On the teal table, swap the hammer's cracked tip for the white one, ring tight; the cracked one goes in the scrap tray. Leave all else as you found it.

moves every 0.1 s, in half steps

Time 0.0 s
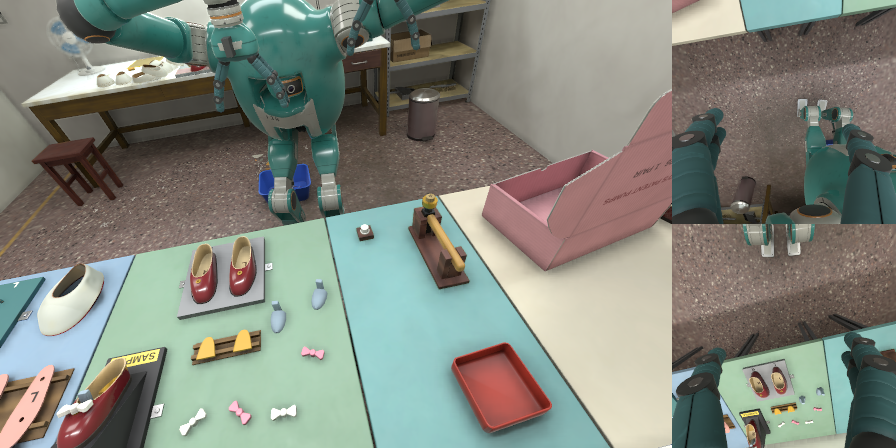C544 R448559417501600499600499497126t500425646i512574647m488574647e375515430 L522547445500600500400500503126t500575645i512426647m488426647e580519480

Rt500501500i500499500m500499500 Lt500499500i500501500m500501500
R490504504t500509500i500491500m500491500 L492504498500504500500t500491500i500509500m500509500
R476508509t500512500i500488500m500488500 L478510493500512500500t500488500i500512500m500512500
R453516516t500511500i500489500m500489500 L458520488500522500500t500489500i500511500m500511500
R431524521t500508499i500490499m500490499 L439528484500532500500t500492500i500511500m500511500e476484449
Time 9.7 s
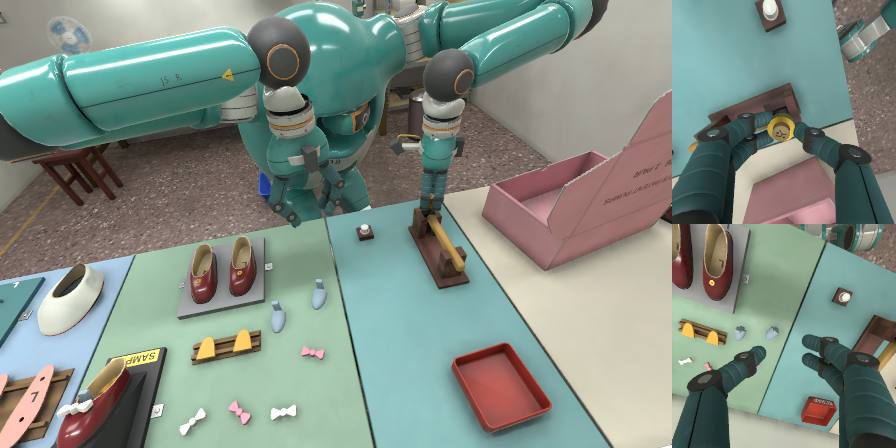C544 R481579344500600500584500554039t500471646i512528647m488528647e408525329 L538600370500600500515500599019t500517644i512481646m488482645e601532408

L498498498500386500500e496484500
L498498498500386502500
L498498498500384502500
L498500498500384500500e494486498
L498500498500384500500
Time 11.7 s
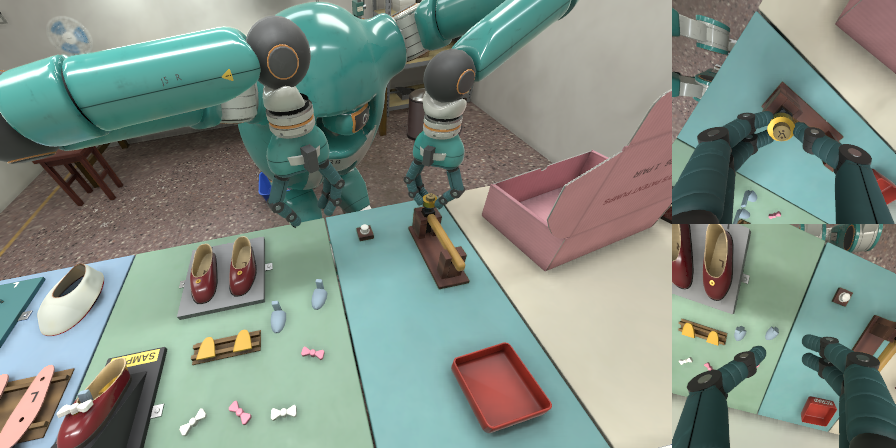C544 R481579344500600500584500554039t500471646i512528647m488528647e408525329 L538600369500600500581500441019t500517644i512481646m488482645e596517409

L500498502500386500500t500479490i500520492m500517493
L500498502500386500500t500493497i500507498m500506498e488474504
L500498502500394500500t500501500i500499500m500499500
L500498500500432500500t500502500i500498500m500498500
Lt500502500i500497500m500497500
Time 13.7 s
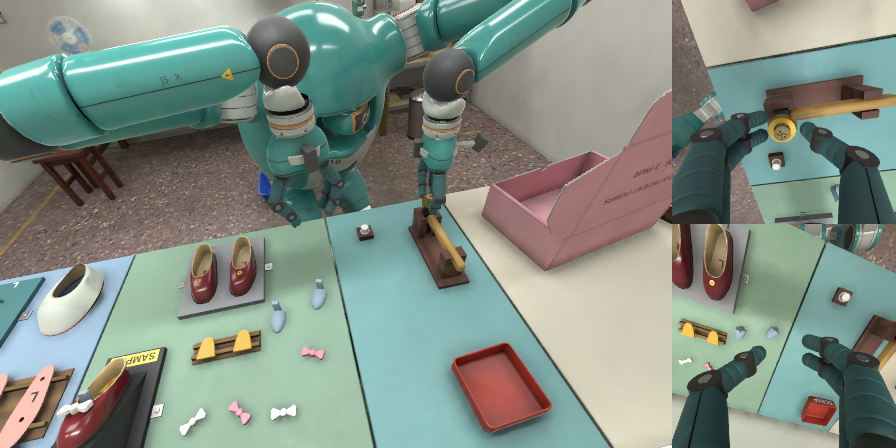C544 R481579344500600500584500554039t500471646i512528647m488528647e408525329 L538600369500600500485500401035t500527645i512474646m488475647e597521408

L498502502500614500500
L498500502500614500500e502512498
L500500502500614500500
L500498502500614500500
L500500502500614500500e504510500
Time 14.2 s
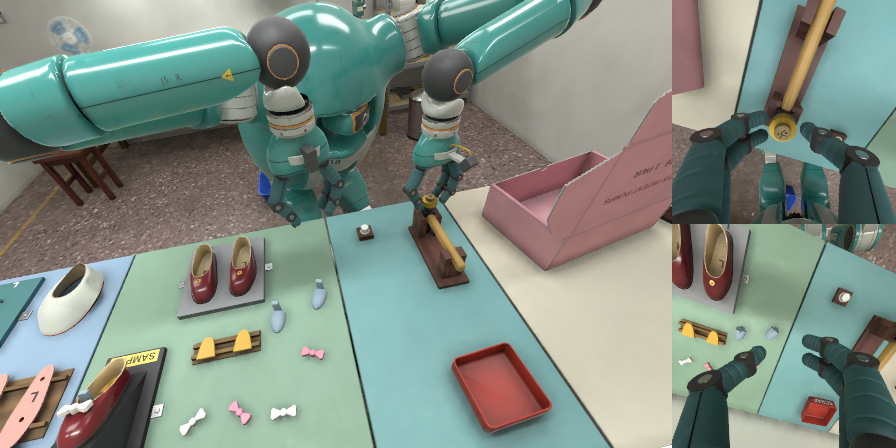C544 R481579344500600500584500554039t500471646i512528647m488528647e408525329 L537600369500600500406500465035t500527645i512474646m488475647e599526408

L500500502500614500500
L500500502500616500500
L502502502500614500500
L502500500500614500500e502508500
L502500500500614500500
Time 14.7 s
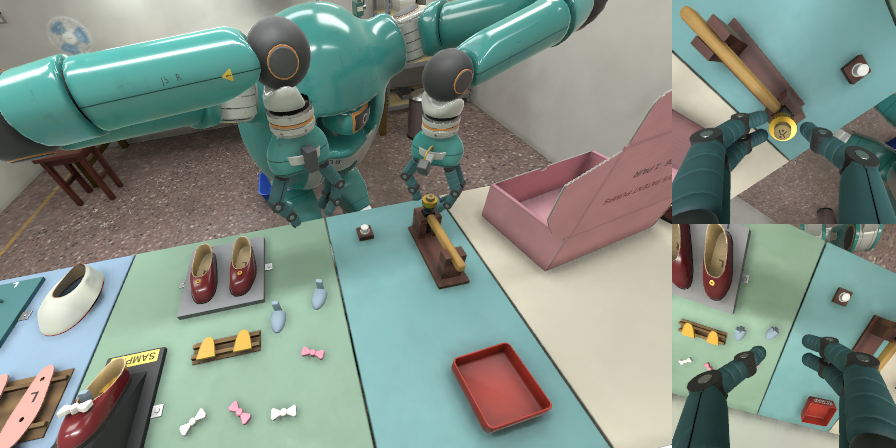C544 R481579344500600500584500554039t500471646i512528647m488528647e408525329 L537600370500600500423499564035t500527645i512474646m488475647e600529408

L500500500500614500500
L502500500500614500500e506510502
L502500500500616500500
L502500500500614500500
L502500500500614500500t500497500i500504500m500505499e502508500
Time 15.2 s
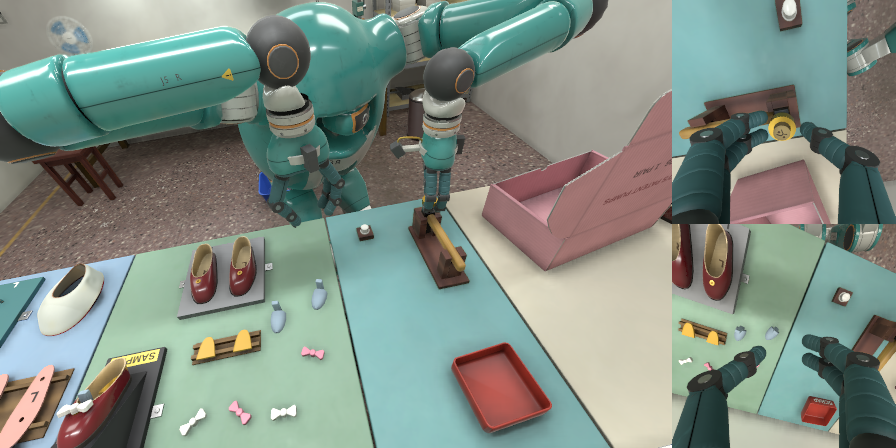C544 R481579344500600500584500554039t500471646i512528647m488528647e408525329 L538600370500600501518500598035t500527645i512474646m488475647e601533408

L502500498498616500500t500496500
L502500498498608500500t500496500i500504500m500505500
L500502500500568498500t500496500i500504500m500504500
Lt500496500i500504500m500504500
L500500500500504500500t500496500i500505500m500499500
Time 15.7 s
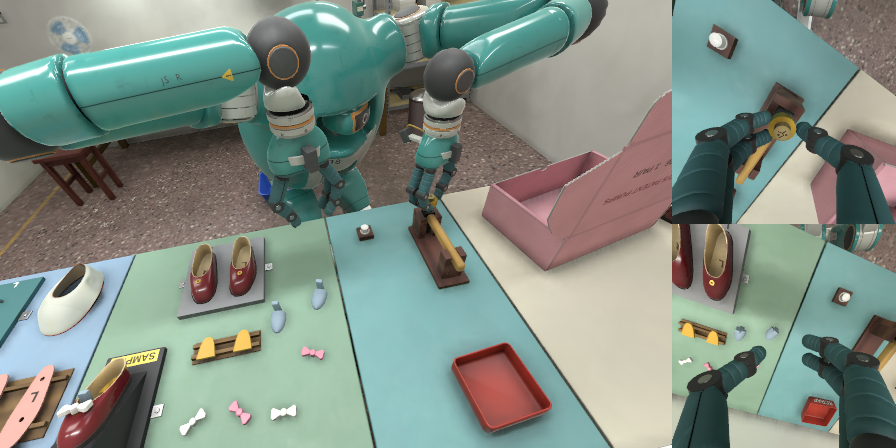C544 R481579344500600500584500554039t500471646i512528647m488528647e408525329 L538600370500600500579500561024t500521645i512479647m488481646e601535408

Lt500501500i500501500m500501500
L500500502t500488496i500510497m500510497
L500500502500492500500t500478490i500518493m500519493
L500500502500452500500t500481492i500515494m500515494e496492500
L498498502500410500500t500481491i500516494m500516494
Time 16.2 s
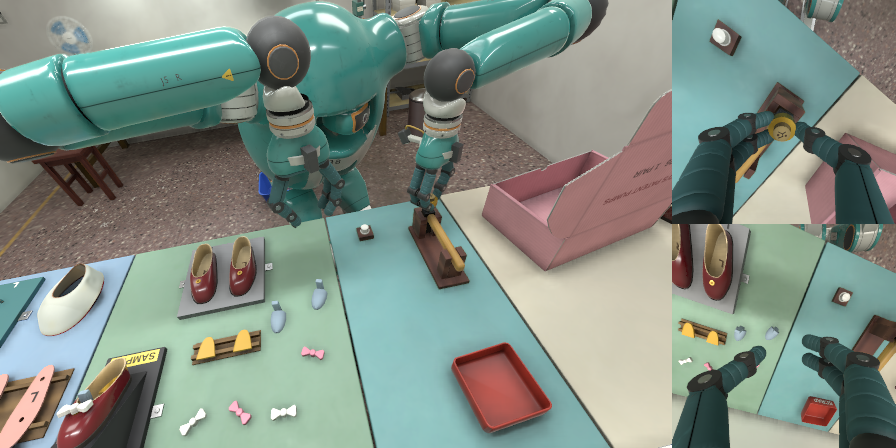C544 R481579344500600500584500554039t500471646i512528647m488528647e408525329 L538600370500600500569500572020t500519645i512481646m488482646e601534408

L498498500500390500500i500515495e494486498
L498500500500386502500t500480491i500516494m500517494
L498498500500386502500t500477489i500518493m500519492
L500498500500386500500t500475488i500520492m500520492e496486500
L498498500502386500500
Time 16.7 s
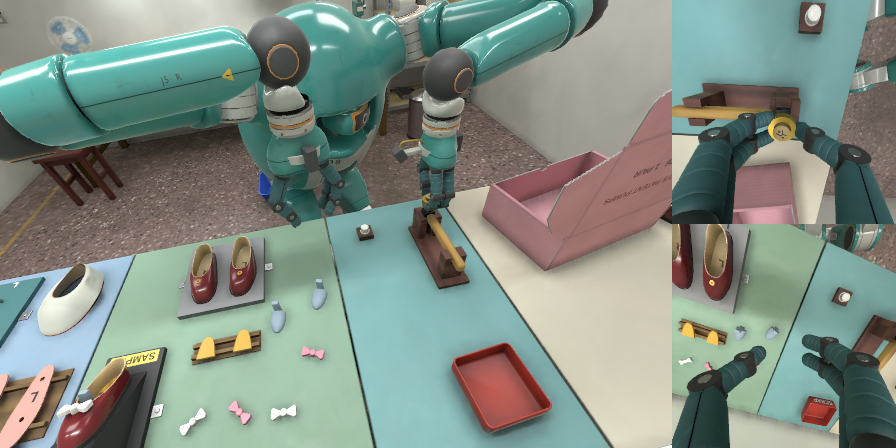C544 R481579344500600500584500554039t500471646i512528647m488528647e408525329 L538600370500600500474500596019t500518645i512482646m488483646e601531408

L498500500500386500500e496484500
L498500498500386500500i500519492
L498498498500384502500
L498500498500386502500e498486502
L500500498500386500500
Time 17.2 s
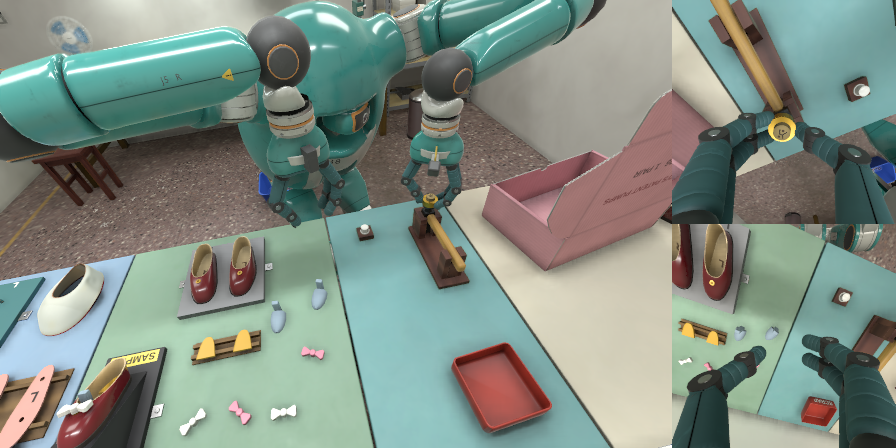C544 R481579344500600500584500554039t500471646i512528647m488528647e408525329 L537600370500600500403500524019t500518645i512482646m488483646e599528408

L500498498500384500500
L500498498500386502500e494482502
L500498498500386502500
L500498498500386500500
L502498498500384500500
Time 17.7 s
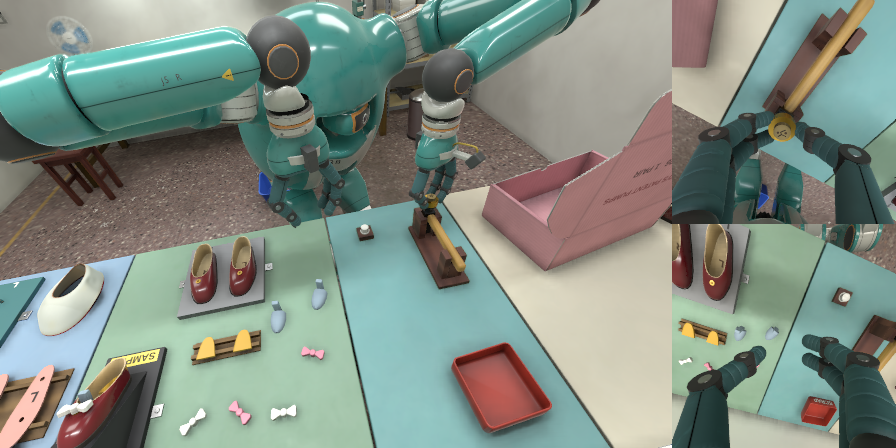C544 R481579344500600500584500554039t500471646i512528647m488528647e408525329 L537600369500600500432500427019t500518645i512482646m488483646e598524408

L502498498500386500500e494482502
L502498500500386500500
L500498500498386500500
L502500500498386500500e496482504
L502498500500386500500
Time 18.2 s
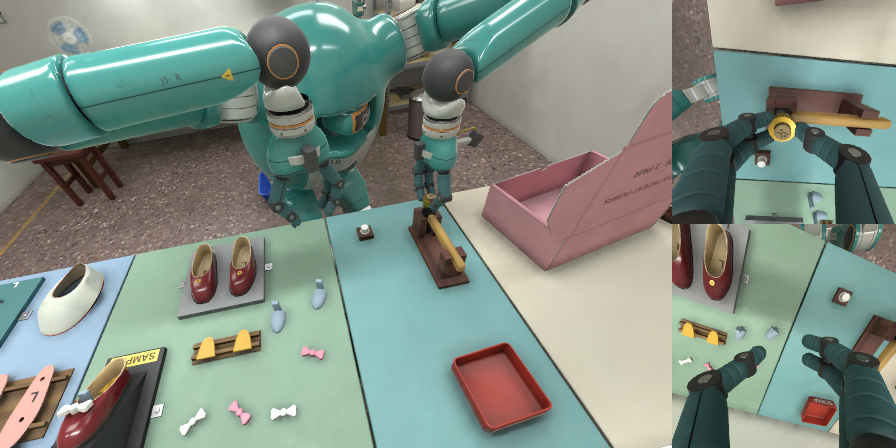C544 R481579344500600500584500554039t500471646i512528647m488528647e408525329 L538600369500600500530500405019t500518645i512482646m488483646e597520409

L502498502500384500500
L502500502500386500500e496480506
L502498502498386500500
L502498502498386500500t500482492i500514495m500515495
L500498502500386500500t500494498i500505499m500505499e490476504
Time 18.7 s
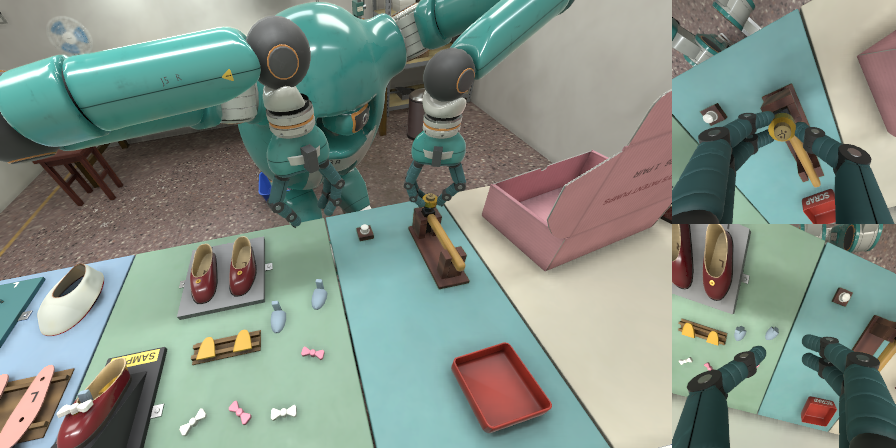C544 R481579344500600500584500554039t500471646i512528647m488528647e408525329 L538600369500600500598500479019t500519645i512482646m488483646e595515410

L500498502500392500500t500501500i500499500m500499500
L500498500500432500500t500502500i500498500m500498500
Lt500502500i500497500m500497500
Lt500503500i500496500m500496500
Lt500505500i500495500m500494500
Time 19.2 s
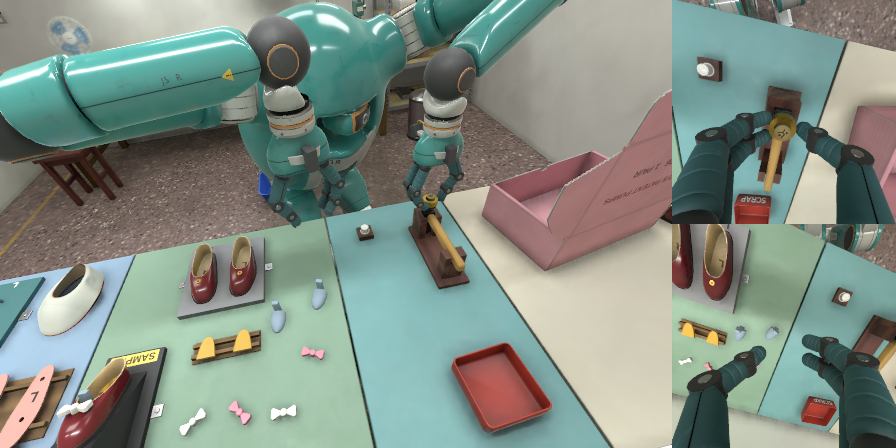C544 R481579344500600500584500554039t500471646i512528647m488528647e408525329 L538599370500600500595500530026t500522645i512479646m488479646e593512410

L500500500500500500500i500496500
L500500500500508500500m500497500
L500500500500546500500
L500500498500590500500
L500500498500610500500e508516498
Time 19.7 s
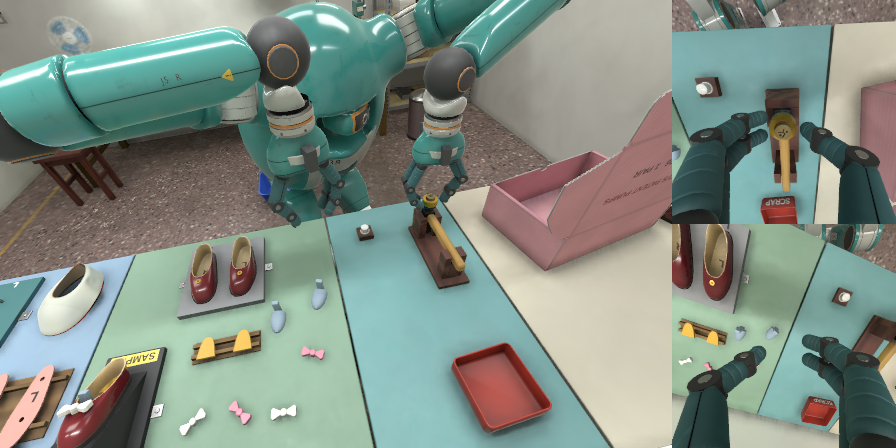C544 R481579344500600500584500554039t500471646i512528647m488528647e408525329 L538599369500600500600500507035t500526645i512474646m488474647e595514410

L500500498500612500500
L498500500500614498500
L498502500500614498500
L498500500500616500500e508518498
L498500500500614500500
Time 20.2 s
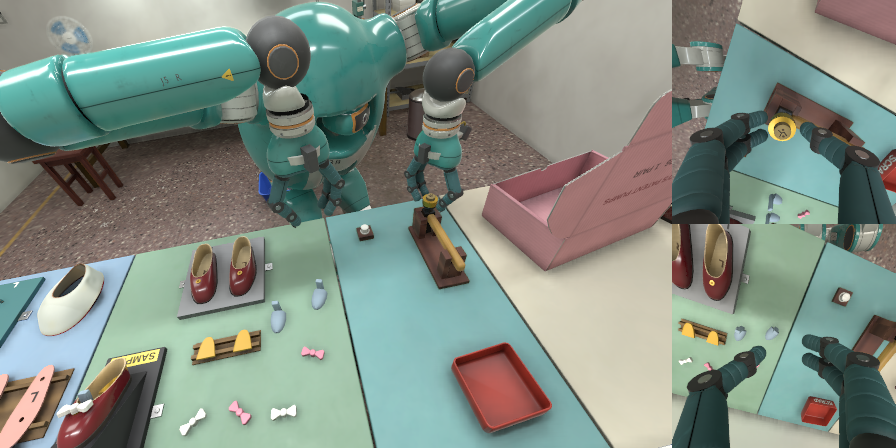C544 R481579344500600500584500554039t500471646i512528647m488528647e408525329 L538599369500600500546500411035t500526645i512474646m488474647e597519409

L500500500500614500500e502510498
L498502500500614500500
L498500500500614500500
L498500502500614498500
L498500502500614500500e504514498
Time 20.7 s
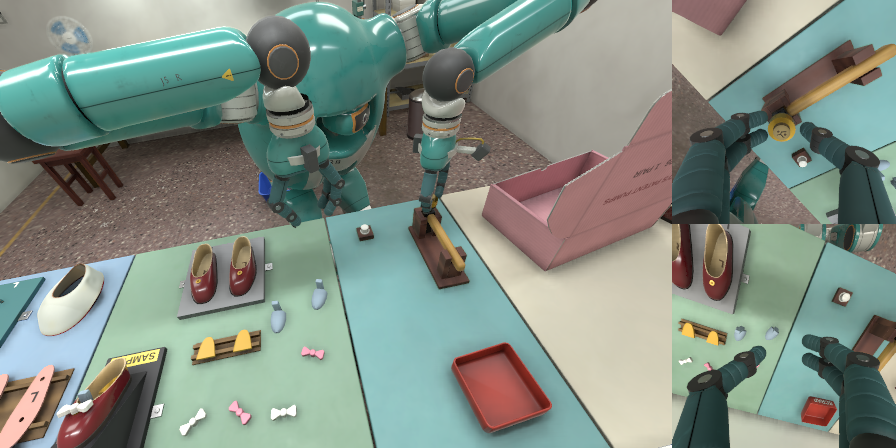C544 R481579344500600500584500554039t500471646i512528647m488528647e408525329 L537599369500600500446500416035t500526645i512474646m488474647e598523408

L500500502500616500500
L500500500500616500500
L500500502500614500500e504512500
L500500502500614500500
L500500502500614500500
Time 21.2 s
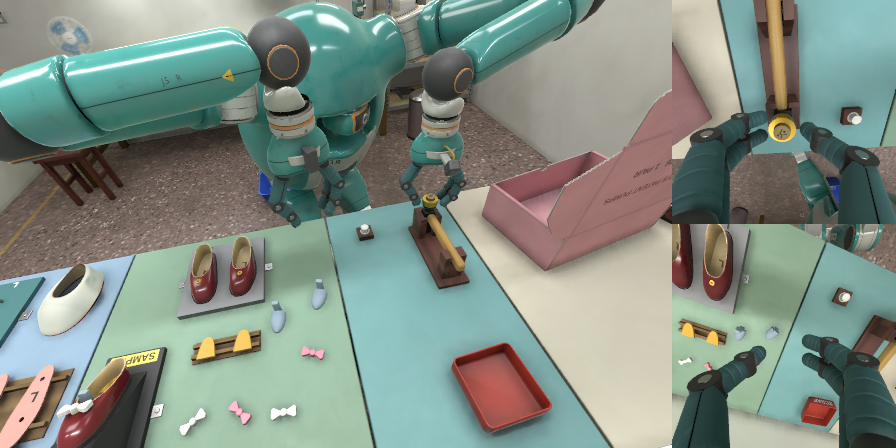C544 R481579344500600500584500554039t500471646i512528647m488528647e408525329 L537599370500600500400500506035t500526645i512474646m488474647e599527408

L500500502500614500500e504510500
L502500502500614500500
L502500500498616500500
L502502500500616500500e504514500
L502500500500614498500
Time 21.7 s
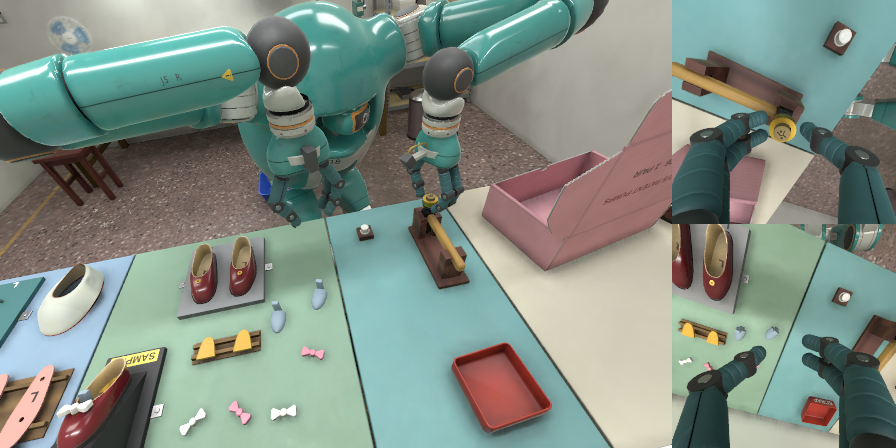C544 R481579344500600500584500554039t500471646i512528647m488528647e408525329 L537600370500600500448500585035t500526645i512474646m488474647e600531408

L502500500500614500500
L502500500500614500500e504508502
L502500500500614500500t500497500i500504500m500504500
L500500500500614500500t500496500i500505500m500505500
L500500498500606500500t500496500m500505500e502506500
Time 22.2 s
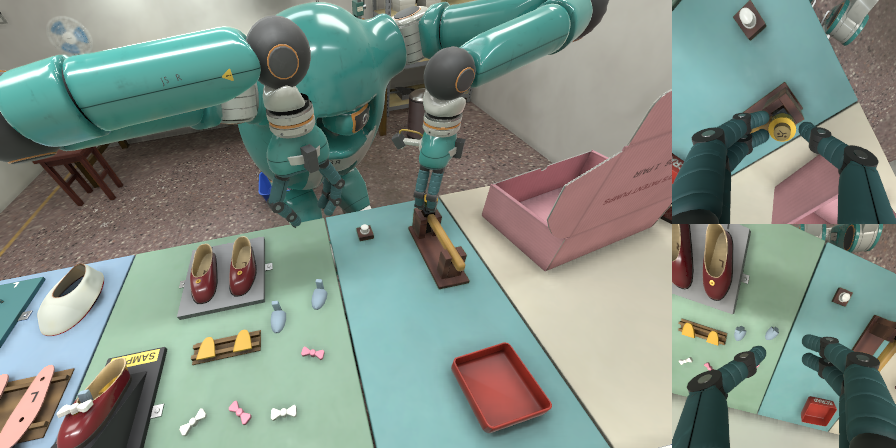C544 R481579344500600500584500554039t500471646i512528647m488528647e408525329 L538599370500600500558500582030t500524645i512477646m488477647e601534408

L502500498500568500500t500496500i500505500m500505500
Lt500496500i500505500m500505500
Lt500496500m500504500
Lt500495499i500504499m500504499
L500500500500492500500t500483493i500514495m500514495
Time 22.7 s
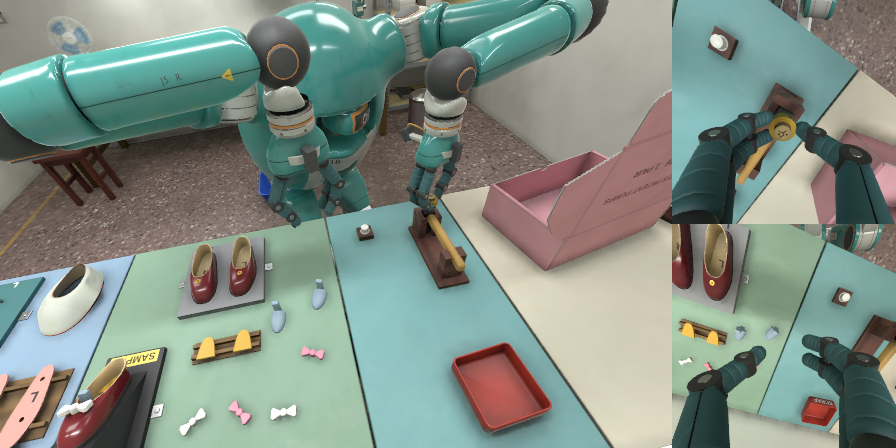C544 R481579344500600500584500554039t500471646i512528647m488528647e408525329 L538599370499600500579500561022t500520645i512480647m488481647e601534408

L500500502500454500500t500473486i500522490m500522490
L498500502500410500500i500521491m500521491
L498498500500388500500t500475488e496486500
L498498500500386500500t500476489
L500498500500386500500
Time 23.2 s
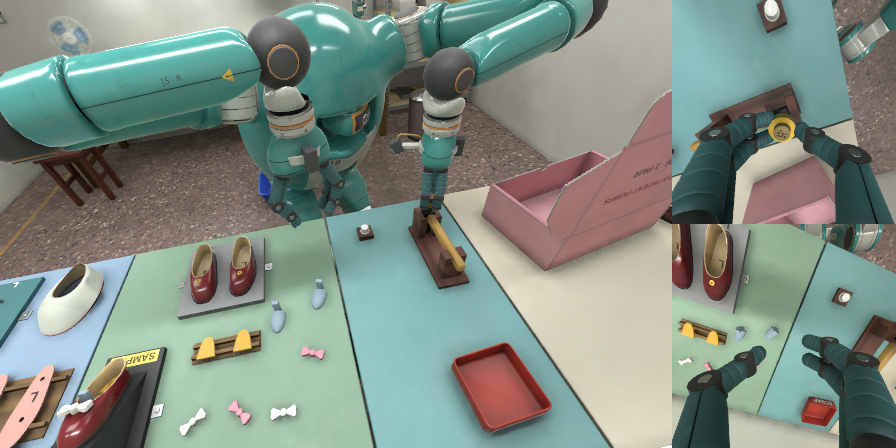C544 R481579344500600500584500554039t500471646i512528647m488528647e408526329 L538599370500600500515500599019t500518644i512482646m488483646e601532408

L498500500500386500500i500520492
L498500500500386500500e496484500
L498498500500386500500
L498498498500384500500
L498500498500386502500e494484500
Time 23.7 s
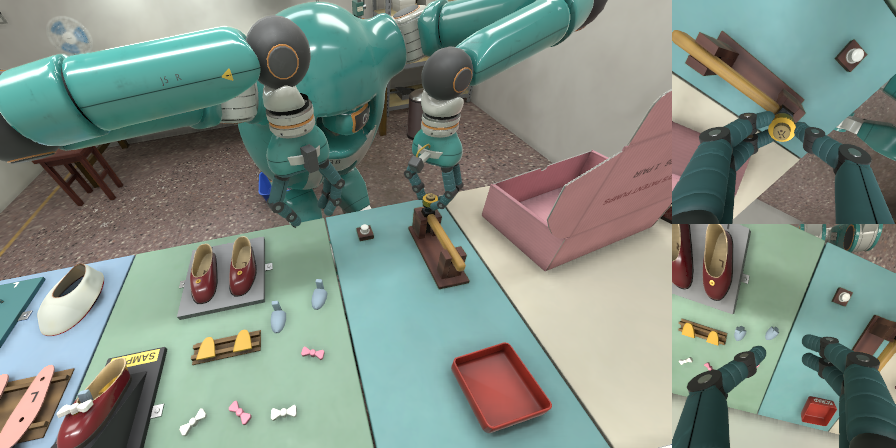C544 R481579344500600500584500554039t500471646i512528647m488528647e408525329 L537599370500600500421500562019t500518644i512482646m488483646e600529408

L500500498500386500500
L500498498500384500500
L500498498500384500500
L500498498498386500500e496484502
L500498500498386500500
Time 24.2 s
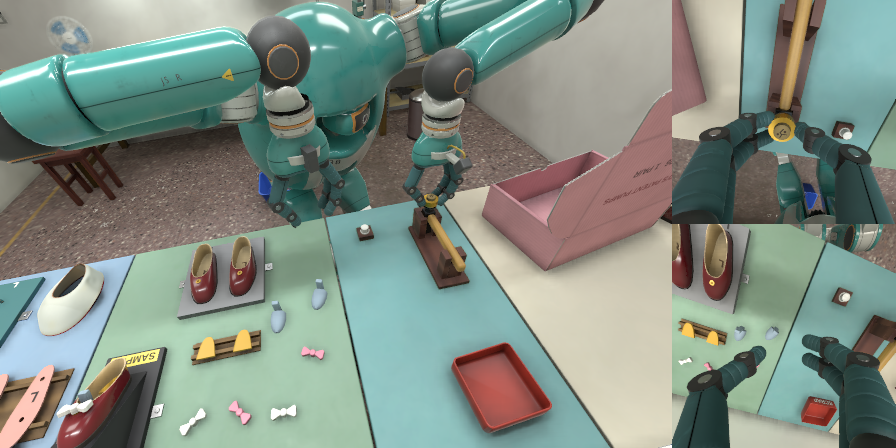C544 R481579344500600500584500554039t500471646i512528647m488528647e408525329 L537599369500600500408500462019t500518644i512482646m488483646e599526408

L500498500500386500500
L500500498500386502500e494482502
L502500498500386500500
L502498500500386500500
L502498500500386500500
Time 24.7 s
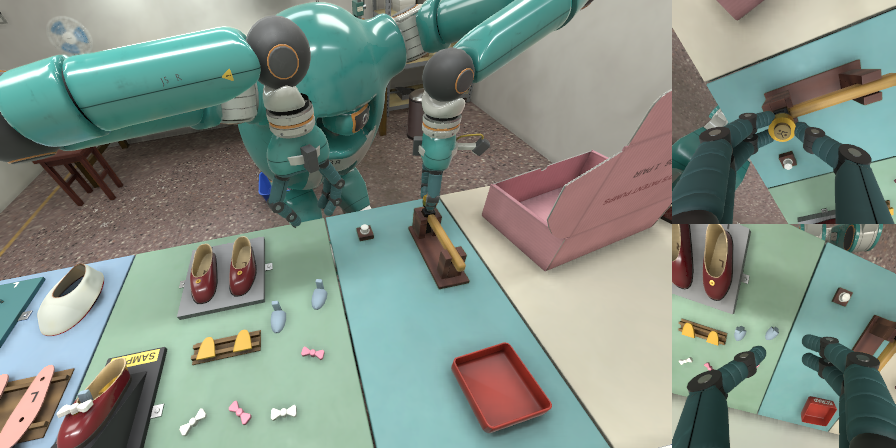C544 R481579344500600500584500554039t500471646i512528647m488528647e408525329 L537599369500600500488500401019t500518644i512482646m488483646e597522409

L502498500500384500500e494478504
L502498500500384500500
L502498500500386500500
L502500502500386500500
L502498502498386500500e490476504
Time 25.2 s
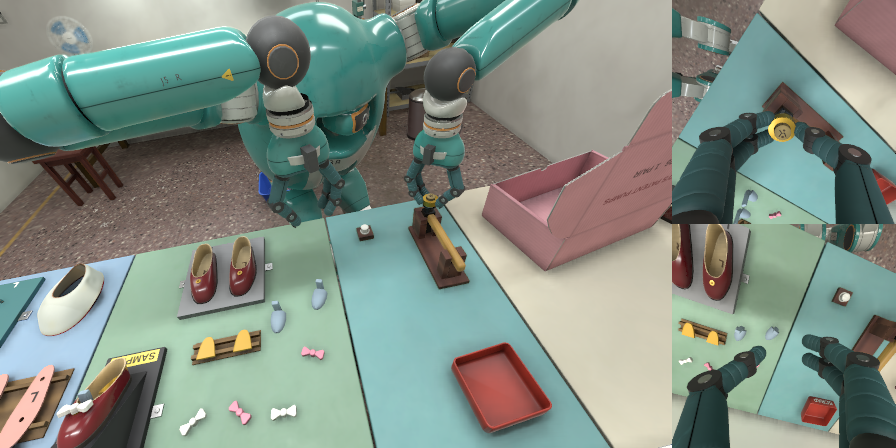C544 R481579344500600500584500554039t500471646i512528647m488528647e408525329 L538599369500600500581500441019t500518644i512482646m488483646e596517409

L500498502500386500500t500482493i500515495m500515495
L500498502500386500500t500494498i500505499m500505499
L500500502500392500500t500501500i500499500m500499500e490480502
L500500500500432500500t500502500i500498500m500498500
L500500500500474500500t500503500i500497500m500497500
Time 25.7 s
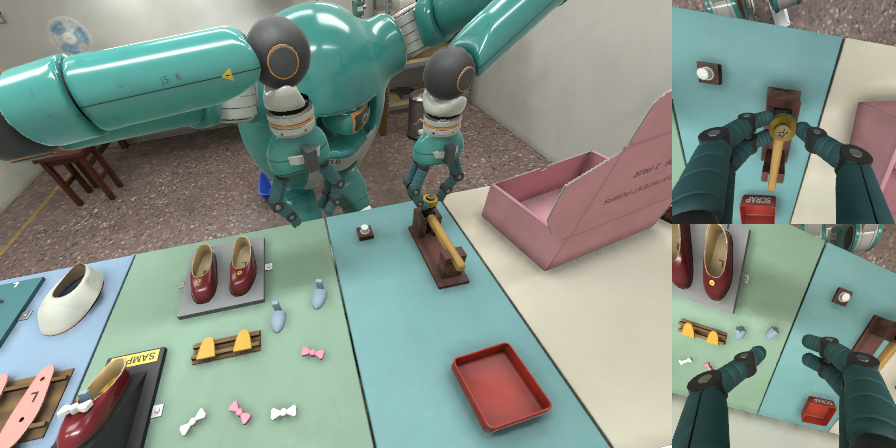C544 R481579344500600500584500554039t500471646i512528647m488528647e408525329 L538599370500600500596500528023t500521645i512480647m488481647e593512410

Lt500503500i500496500m500496500
Lt500505500i500495500m500494500
hold
L500500500500504500500m500497500
L500500500500540500500
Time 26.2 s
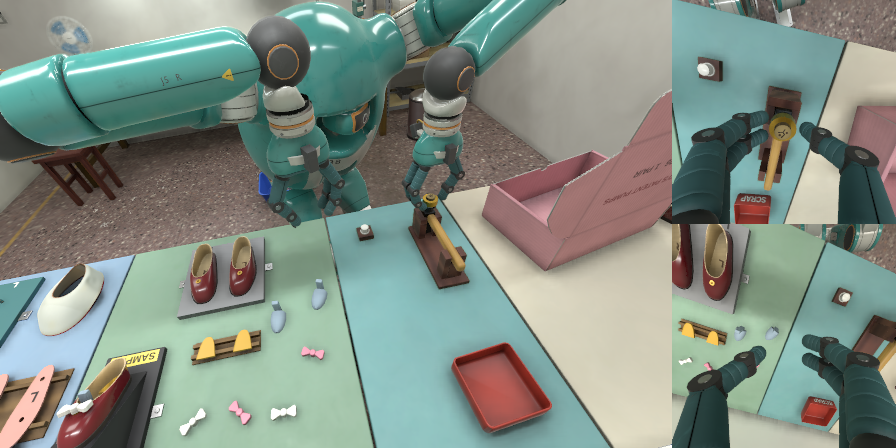C544 R481579344500600500584500554039t500471646i512528647m488528647e408525329 L538599370500600500595500530034t500526645i512475647m488475647e593512410

L500500498500584500500
L500500498500608500500e510520498
L500500498500612500500
L500500498500614500500
L498500498500614500500e506514498
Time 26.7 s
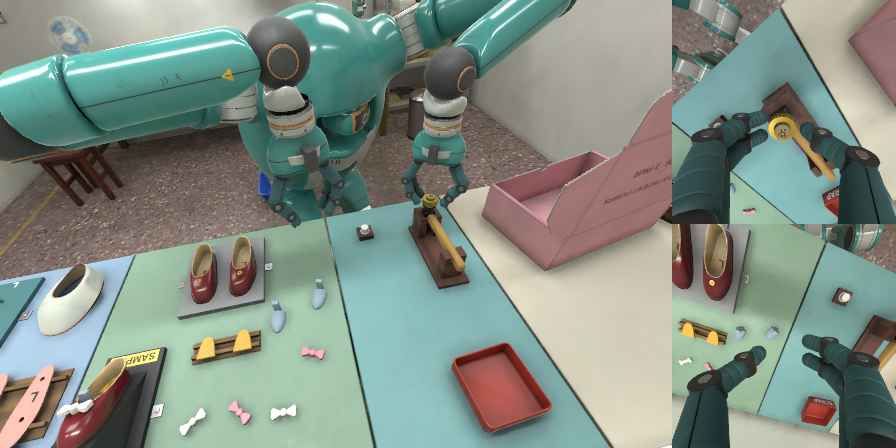C544 R481579344500600500584500554039t500471646i512528647m488528647e408525329 L538599369500600500587500451035t500526645i512475647m488474647e596517409

L498500500500614498500
L498500500500614498500
L498500500500614500500
L498500500500614500500e508514500
L498500502500616500500
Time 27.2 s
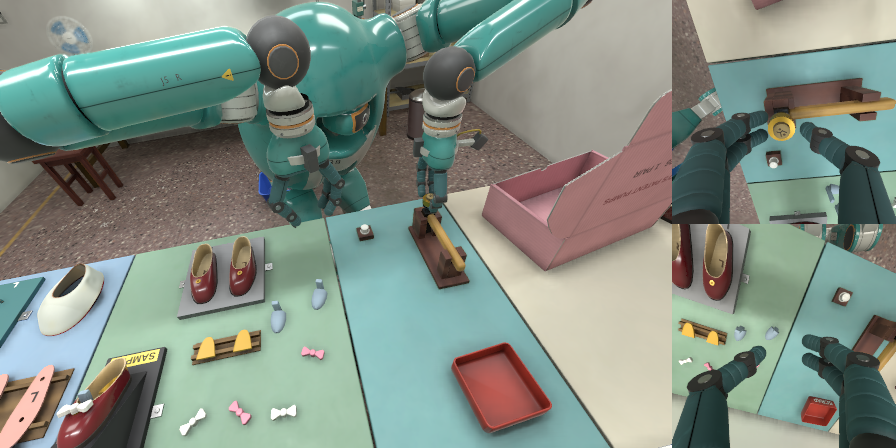C544 R481579344500600500584500554039t500471646i512528647m488528647e408525329 L538599369500600500490500401035t500526645i512475647m488474647e597522409

L498500502500616500500
L500502502500614500500e502512498
L500500502500614498500
L498500502500614498500
L498500500500614500500
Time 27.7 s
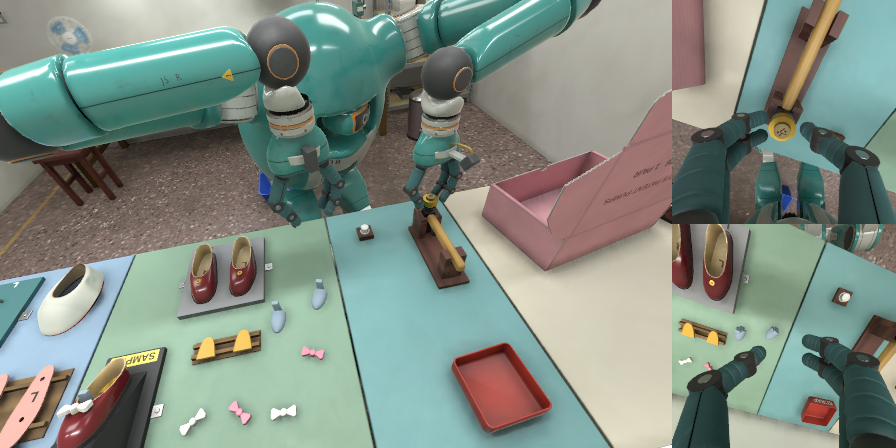C544 R481579344500600500584500554039t500471646i512528647m488528647e408525329 L537599369500600500408500461035t500526645i512475647m488474647e598526408

L500500502500614500500e504512500
L502500502500614500500
L502500502500614500500
L502500500500614500500e506510502
L502500500500614500500
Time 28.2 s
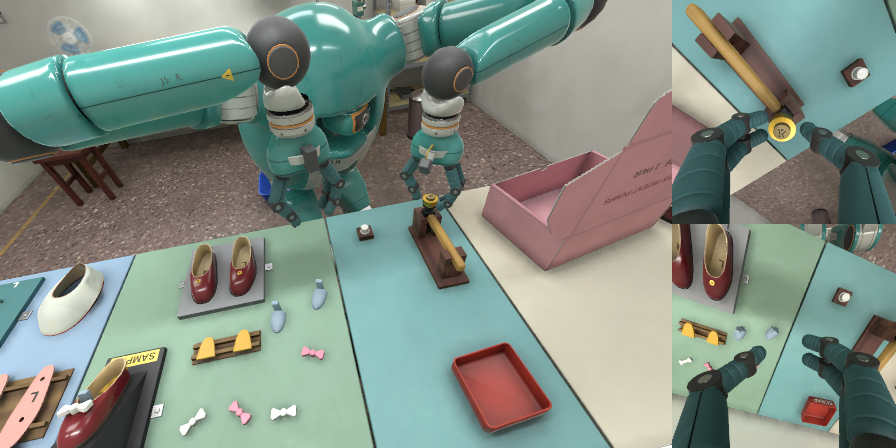C544 R481579344500600500584500554039t500471646i512528647m488528647e408525329 L537599370500600500421500561035t500526645i512475647m488474647e600529408

L502500502500614500500
L502502502500614500500e502510500
L502500500500614500500
L500500500500614500500
L502500500500616500500t500499501i500503500m500503500
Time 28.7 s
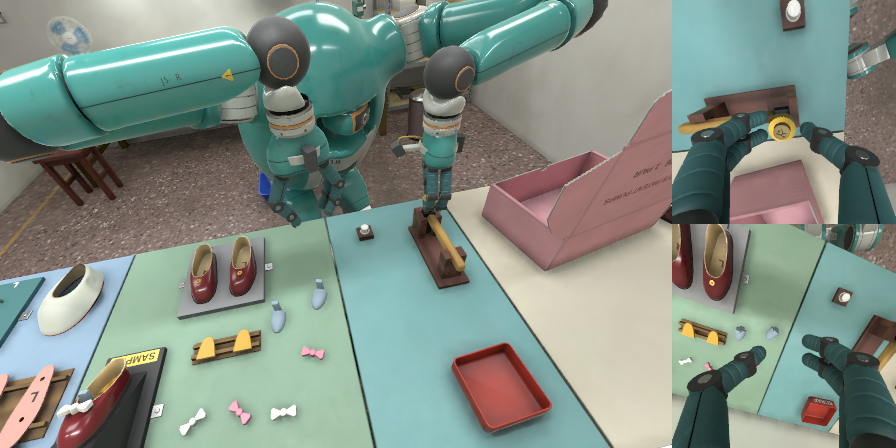C544 R481579344500600500584500554039t500471646i512528647m488528647e408525329 L538599370499600500514500599035t500526645i512475647m488474647e601533408

L502500498500616498500t500491501i500505500m500505500e500506498
L502500498500610498500t500496500i500505500m500505500
L500500498500576500500t500494500i500505500m500505500
L500502500500532500500t500496500i500505500m500505500
L500500500t500490497i500507498m500507498
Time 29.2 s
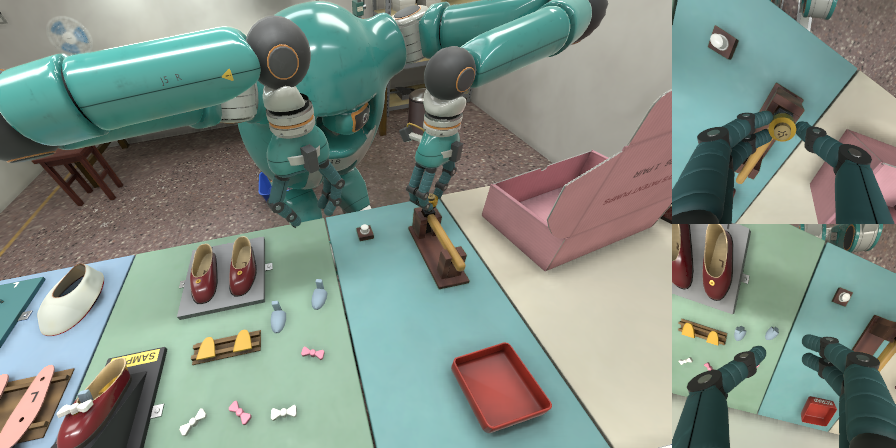C544 R481579344500600500584500554039t500471646i512528647m488528647e408525329 L538599370500600500579500561023t500520646i512480647m488480647e601535408

Lt500478490i500516494m500515494
L500500500500496500500t500474486i500520491m500519491
L500498500500462500500t500478489i500517493m500516493
L498498500500418500500t500479490i500518493m500517494e500490502
L498498500500392500500t500478490i500519493m500518493
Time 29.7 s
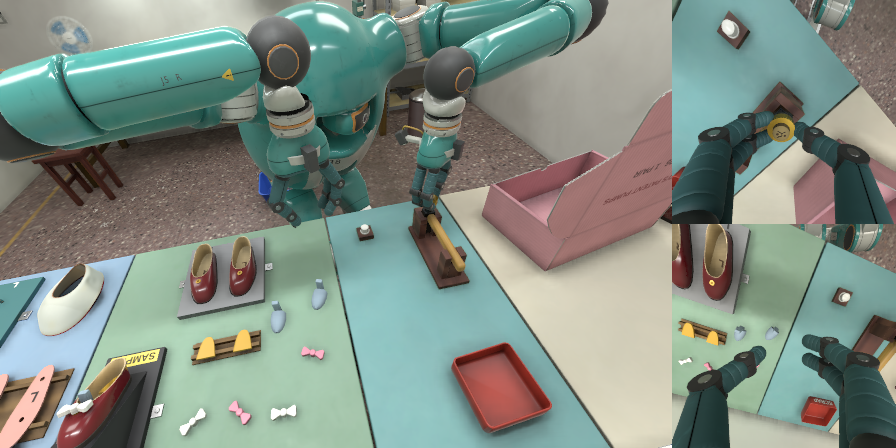C544 R481579344500600500584500554039t500471646i512528647m488528647e408525329 L538599370500600500566500575019t500517645i512481646m488481646e601534408

L498498500500386500500t500477489i500520492m500519493e500488502
L500498500500386500500
L500500500500386500500e498484502
L498500500498384500500
L498498500498384500500
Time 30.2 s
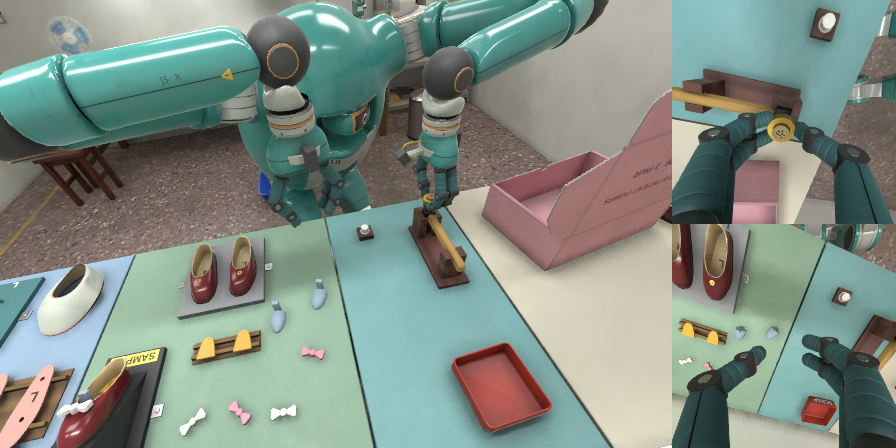C544 R481579344500600500584500554039t500471646i512528647m488528647e408525329 L538599370500600500458500591019t500517645i512481646m488482646e600530408

L498498500500384502500e494486500
L498498500500386502500t500478490i500519493m500518493
L500500498500386500500
L500498498500386500500e496488500
L500498498500386500500
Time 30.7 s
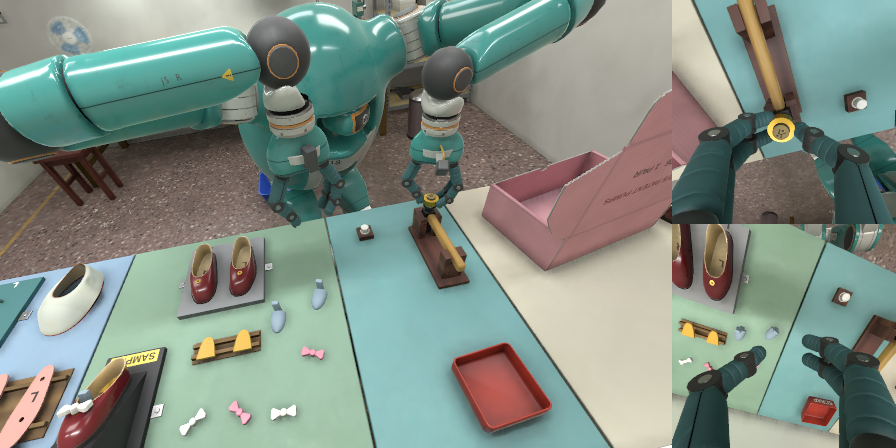C544 R481579344500600500584500554039t500471646i512528647m488528647e408526329 L537599370500600500400500507019t500517645i512481646m488482646e599527408

L500500498500386500500e494482500
L500500498500386500500
L500498498500386500500
L500500500500386502500e494484502
L502498500500386502500
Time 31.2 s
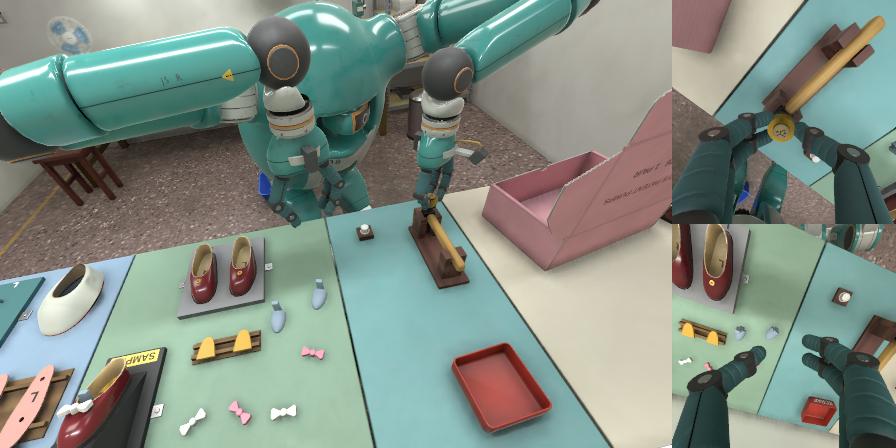C544 R481579344500600500584500554039t500471646i512528647m488528647e408525329 L537599369500600500445500417019t500517645i512481646m488482646e598523408

L502498500500386500500
L502498500500384500500e494482502
L502498500500386500500
L502498500500386500500t500479491
L500498500500386500500e492480502
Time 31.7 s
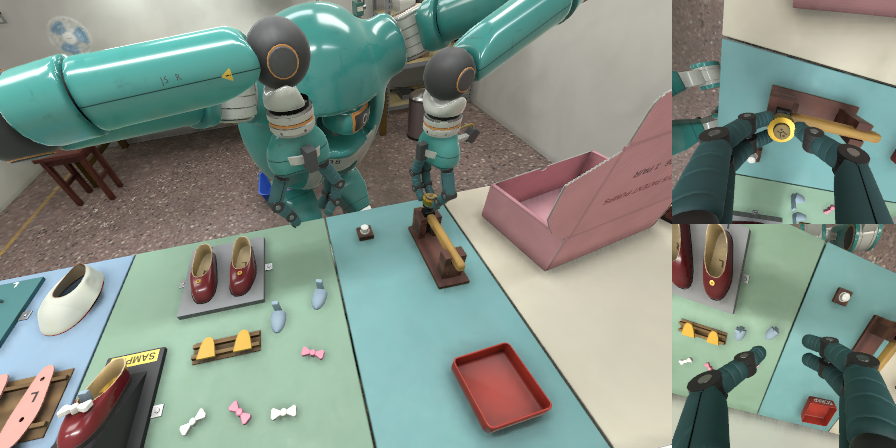C544 R481579344500600500584500554039t500471646i512528647m488528647e408525329 L538599369500600500546500411019t500518645i512481646m488482646e597519409

L502498502500386500500
L502498502500384500500i500517494m500516494
L502500502498384500500e494478506
L500500502498386500500t500480491m500515494
L500500500500390502500
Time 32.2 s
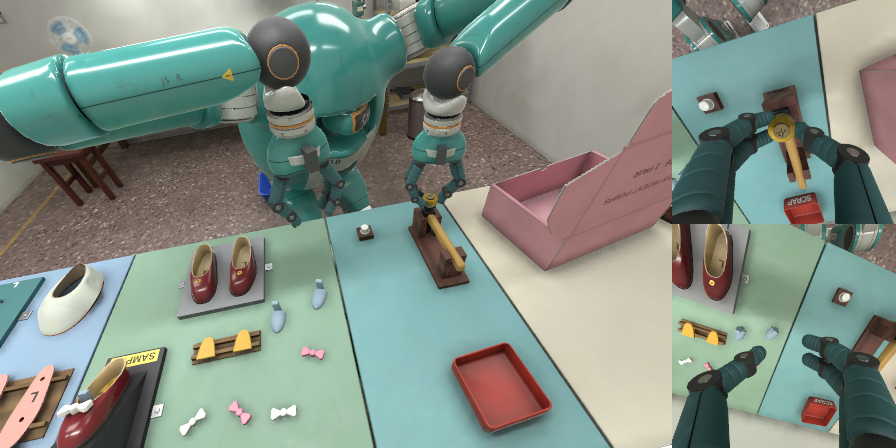C544 R481579344500600500584500554039t500471646i512528647m488528647e408525329 L538599370500600500600500496019t500518645i512481646m488482646e594514410

L500500500500424502500t500481492i500516494e492484502
L500498500500468500500m500515495
hold
L500500500
L500500500500500500500
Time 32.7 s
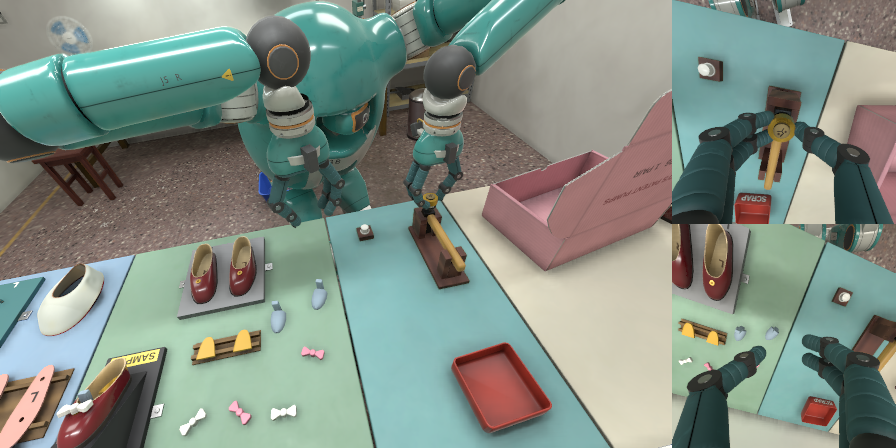C544 R481579344500600500584500554039t500471646i512528647m488528647e408525329 L538599370500600500595500530019t500518645i512481646m488482646e593512410

hold
hold
L500496500
L500492500
L500492500
hold
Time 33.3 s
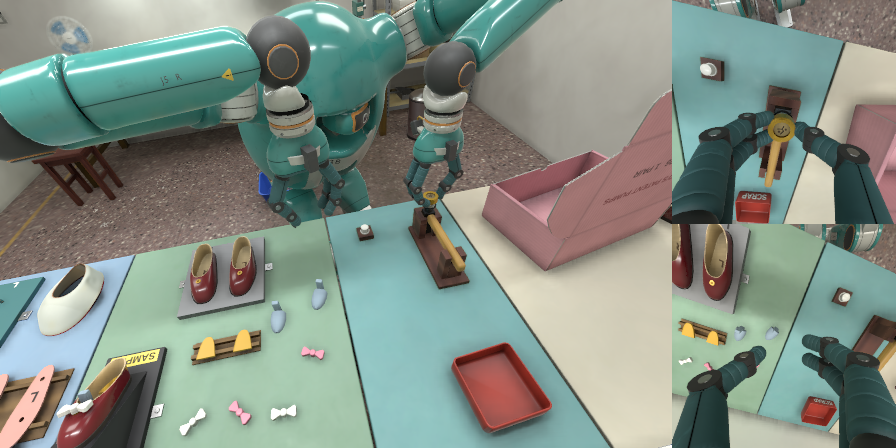C544 R481579344500600500584500554039t500471646i512528647m488528647e408525329 L538598370500600500595500530019t500518645i512481646m488482646e593511410

hold
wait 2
R516502505t500505500i500495500m500495500 L500488500
R536506511 L502474500500504500500
R561508518t500506500i500495500m500495500 L512460500500508500500
R583510525t500504499i500497499m500497499 L526454503500510500500
